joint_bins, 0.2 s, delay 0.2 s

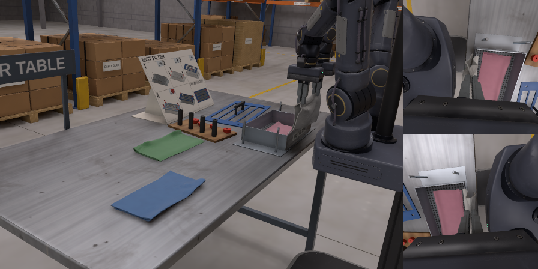R joints -27 6 17 130 -18 60 -34, 243 -78 182, -1 0 -100, -100 1 1, 4. L joints -28 4 13 132 -18 60 -37, 242 94 181, 0 0 -100, 100 0 0, 4. Torso joints 540. Base. Camera -160 1386 491, 50 -80 -33, -84 -54 5

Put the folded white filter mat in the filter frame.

128 132 128 133 124 119 133 0 128 132 128 133 125 120 132 9 128 128 128 128
